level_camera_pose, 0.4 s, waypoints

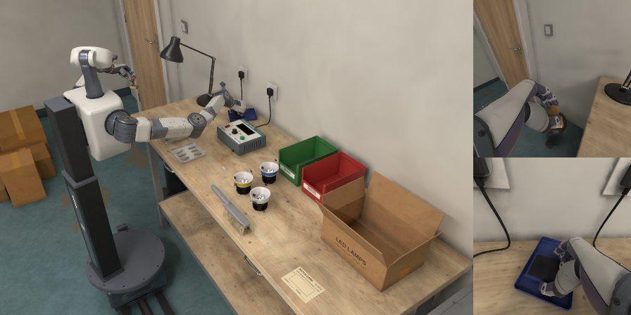R -16 1127 2129, -7 86 51, 99 0 13, 41, tips 16 8 124, 15 82 126, 6 44 66, -10 41 58, -21 40 53. L -652 976 2308, 61 79 3, -12 13 -98, 20, tips 15 -28 124, 24 -62 125, 6 -64 126, -10 -42 58, -22 -41 53. Base. Camera 1161, -1 56 83, 100 3 0
R496782782493586551599500513041t500500500i500500500m500500500r500500500l500500500 L337744827561579503488513402020t500500500i500500500m500500500r500500500l500500500 B500500500

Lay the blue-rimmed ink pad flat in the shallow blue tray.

R496785782493586551599500513026t501508500i500494499r500499501 L337744827561579503488513402005t500493499i499502499m501504498r500501501
